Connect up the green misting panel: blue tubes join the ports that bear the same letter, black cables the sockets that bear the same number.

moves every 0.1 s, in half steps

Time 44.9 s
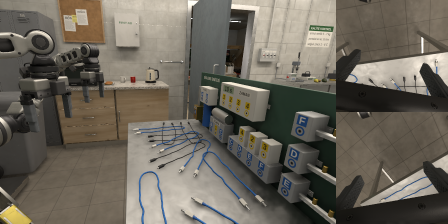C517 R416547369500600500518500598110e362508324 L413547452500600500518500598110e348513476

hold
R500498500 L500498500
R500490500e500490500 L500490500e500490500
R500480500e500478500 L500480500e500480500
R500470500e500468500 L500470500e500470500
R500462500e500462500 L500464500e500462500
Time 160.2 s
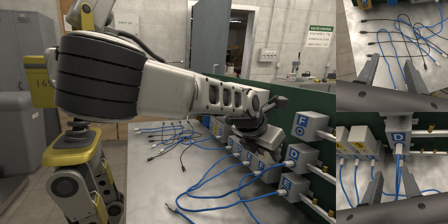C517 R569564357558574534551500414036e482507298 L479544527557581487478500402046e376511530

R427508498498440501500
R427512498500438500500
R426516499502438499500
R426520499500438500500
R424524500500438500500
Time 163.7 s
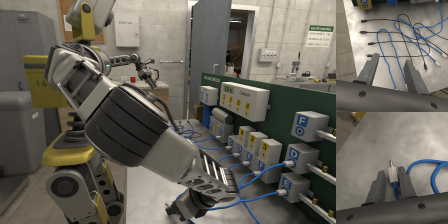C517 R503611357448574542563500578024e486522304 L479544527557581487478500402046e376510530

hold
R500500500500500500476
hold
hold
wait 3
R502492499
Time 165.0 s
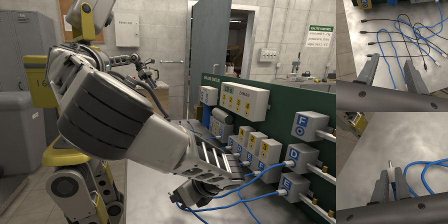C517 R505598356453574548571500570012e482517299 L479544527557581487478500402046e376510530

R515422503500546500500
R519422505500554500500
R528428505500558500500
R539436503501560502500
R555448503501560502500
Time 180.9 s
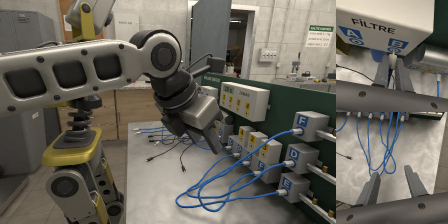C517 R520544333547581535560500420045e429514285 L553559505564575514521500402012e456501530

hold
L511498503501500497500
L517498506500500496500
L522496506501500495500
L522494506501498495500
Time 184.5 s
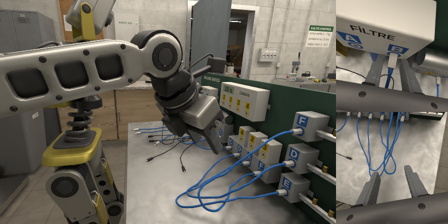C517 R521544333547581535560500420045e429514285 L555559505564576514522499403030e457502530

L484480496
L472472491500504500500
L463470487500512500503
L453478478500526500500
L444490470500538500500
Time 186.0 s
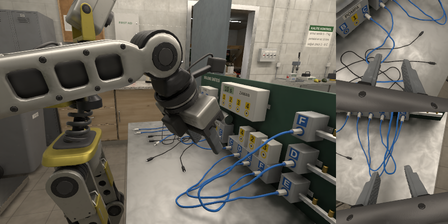C517 R520544333547581535560500420045e429514285 L507553477539575447420500440037e423505542

L436522465500562500500
L450540473500562500503e523502496
L465558483498562501500
L476572491500560500500
L482582496500560500500
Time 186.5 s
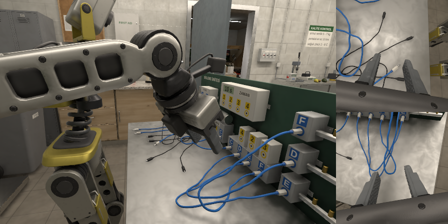C517 R520544333547581535560500420045e429514285 L495563471508574434401499487042e431507541

L486584499499560498500
L487584501499562498500
L487582501500560500503
L487576501500556500500e572528464
L488566502502548499500
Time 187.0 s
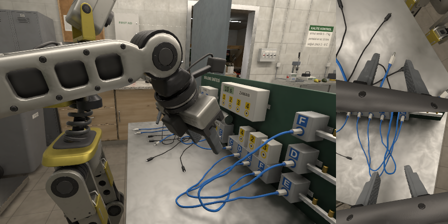C517 R520544333547581535560500420045e429514285 L491587470469574440411499546045e450516533

L492548502501534497500
L497530502499522498500
L498514501500512500500
hold
hold
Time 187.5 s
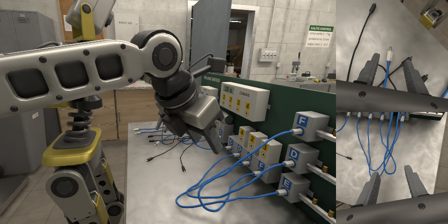C517 R521544333547581535560500420045e429514285 L490595471458574447421500562045e456519529

L500502500500498500497
L498510497
L493520492502498499490
L489536485502498499500
L486546480502496499494
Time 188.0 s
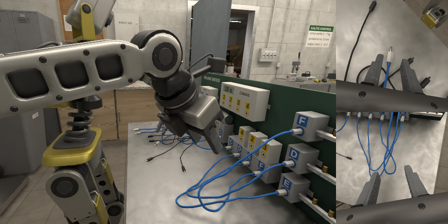C517 R520544333547581535560500420045e429514285 L488599469459574447420500561032e457521529

L486550480
L487544482500498500500
L491536489500498500500
L494526494
L498518497
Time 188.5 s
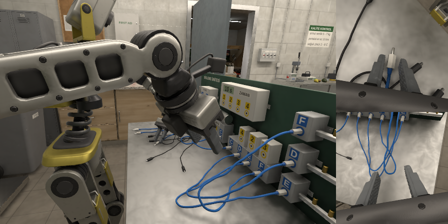C517 R520544333547581535560500420045e429514285 L486609465461575446419500559026e457527526

L498512497
hold
hold
L500500500500500500474
hold
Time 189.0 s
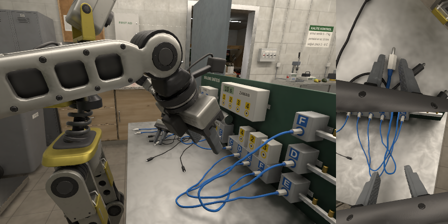C517 R520544333547581535560500420045e429514285 L485611465460575446419500559017e458528526

hold
hold
hold
hold
L502492503
L503480505
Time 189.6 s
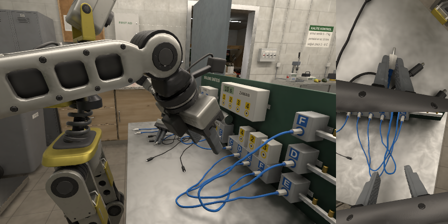C517 R521544333547581535560500420045e429514285 L486610465461575446419500559012e458528526

L506460506499496498500
L507442505500490500500
L510424506500480500500e473454529
L511410503500468500500
L513398499500456500500
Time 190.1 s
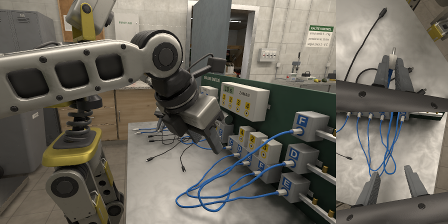C517 R521544333547581535560500420045e429514285 L488591466472575440410500543012e451518533

L514390497498448501500
L515386498498442501500
L515388498498442501500
L522396502500442500500
L532408505500442500500e449468511
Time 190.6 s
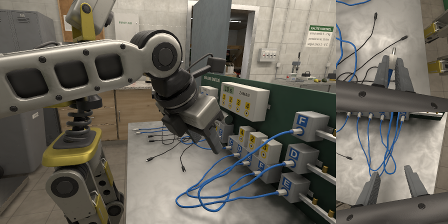C517 R520544333547581535560500420045e429514285 L493562466506575434400501491012e432507541

L555430508498440501500e474470503
L579454513498440501500e504482500
L600478519500442500500e530486492
L614492523500442500500
L620500524500440500500
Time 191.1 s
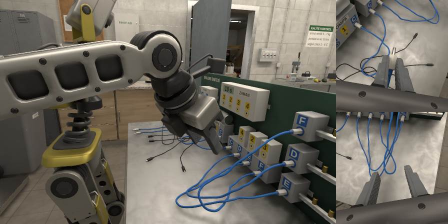C517 R520544333547581535560500420045e430514285 L517553471539575446419500441012e434502540

L620502524500440500500
L608516524500440500500
L592530524502440499500
L565558521502440499500e553518477
L542582517502440499500e545546481
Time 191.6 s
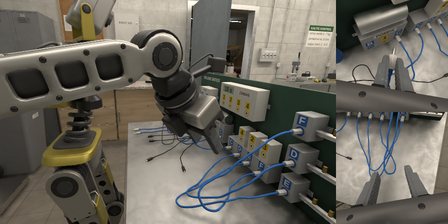C517 R521544333547581535560500420045e430514285 L541562477561575474461500408012e450500533

L523602517500440500500
L512610514500440500500
L509612511500442500500
L510604510502446499500e544572456
L518584511502458499500e543550455
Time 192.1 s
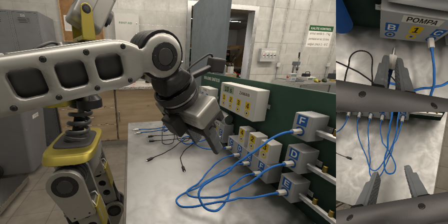C517 R520544333547581535560500420045e429513285 L545589480566574507511500401012e462518525

L526562513500470500500e534532462
L532538512500484500500e526522469
L535520510500494500500e519510477
L529508507
L518504504
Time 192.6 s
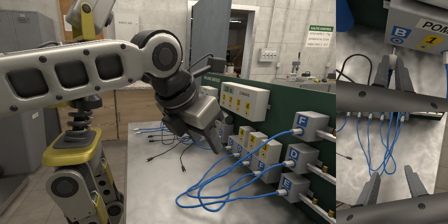C517 R521544333547581535560500420045e429513285 L553596482565574514521500402012e469524518

L508502502
hold
L500500500
hold
hold
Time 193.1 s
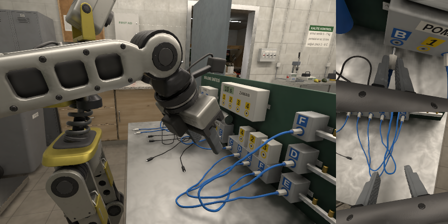C517 R520544333547581535560500420045e429513285 L554597482565574514521500402012e469524517

hold
L499500498
hold
hold
hold
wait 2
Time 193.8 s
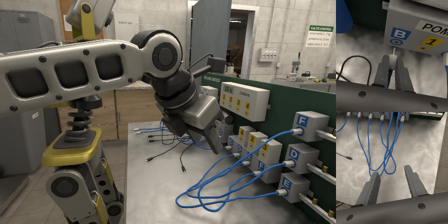C517 R520544333547581535560500420045e429513285 L553597482565574514521500402012e469524517

L507500501
L514500501
L518500499499500503500
L517500502
L515500503500500500500
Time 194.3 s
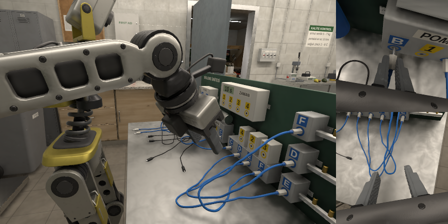C517 R521544333547581535560500420045e429513285 L557597483565575514521500402012e471524516

L514500504
hold
hold
hold
L514498504501500497500
L522496506
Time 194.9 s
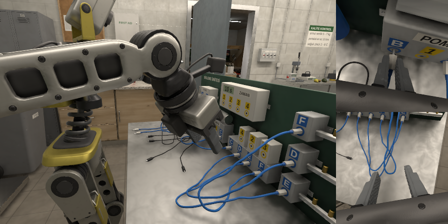C517 R520544333547581535560500420045e429513285 L558597483564575514521500402012e471524515

L526494508501500495500
L531494510501500493500
L531492510502498492500
L537490513502498492500
L543488515501498490500
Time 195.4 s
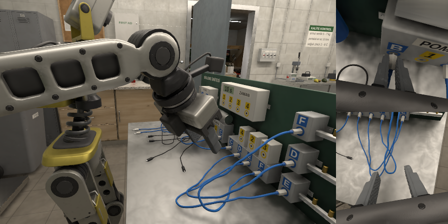C517 R520544333548580536560500420045e429513285 L560597483564575514522500402012e472524513

L548486516502498487500
L547486517
hold
hold
hold
L529490511502500492500
